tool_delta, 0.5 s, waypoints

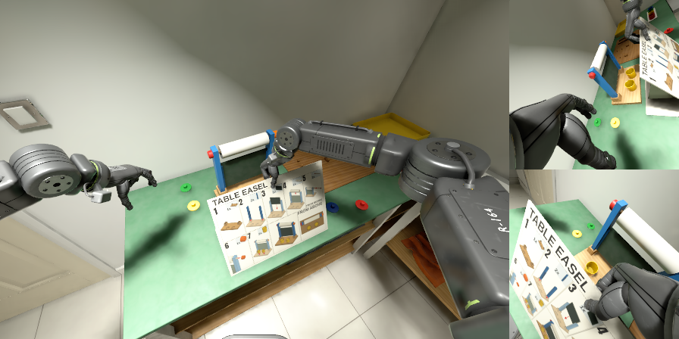R 56 485 411, 14 91 -39, -62 39 68, 0, tips 14 33 104, 17 45 106, 4 42 106, -10 38 102, -23 39 91. L -298 401 309, 0 100 0, -34 0 -94, 68, tips 13 1 105, 20 -80 106, 5 -80 105, -9 -34 55, -18 -33 50. Base. Head 0 45. Camera 732, 0 71 71, 100 0 0

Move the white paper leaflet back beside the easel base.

R499505500502500500500t499519491i500493498m500495497r500499499l500500500 L500500500500500500501t500500500i500500500m500500500r500500500l501500500 B500500500 E499500
